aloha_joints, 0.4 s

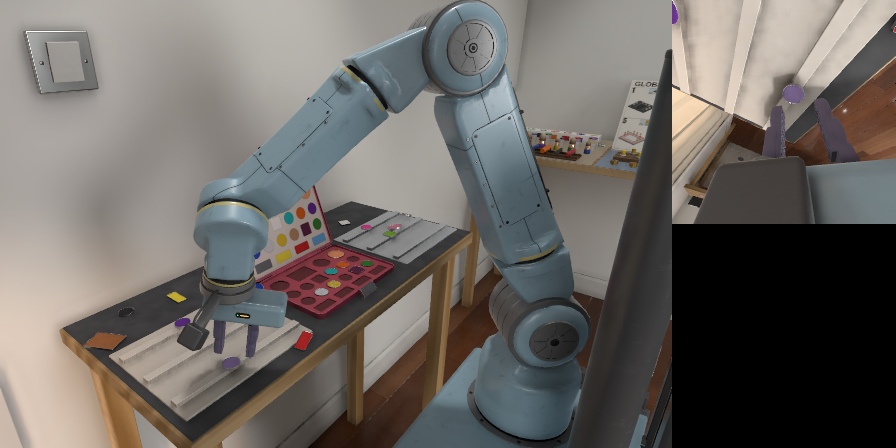R joints -39 18 12 114 -26 47 98, 376 334 51, 17 6 -98, -75 -64 -17, 31. Torso joints 321. Camera -72 631 441, 59 -71 -38, -77 -63 -1
[-0.673, 0.313, 0.215, 1.985, -0.456, 0.818, 1.707, 0.43, 0.321]

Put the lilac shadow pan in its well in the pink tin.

[-0.648, 0.345, 0.230, 1.946, -0.435, 0.883, 1.642, 0.43, 0.321]
